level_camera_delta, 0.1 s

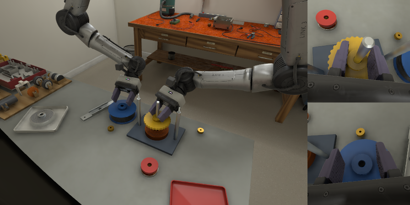R -122 449 601, -31 47 -83, -94 0 35, 56. L 23 429 492, -62 47 -62, -70 0 71, 34. Base. Camera 531, 1 61 79, 100 -2 0

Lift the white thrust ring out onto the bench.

R520483492500499500494 L500455500500500500466 B500500500
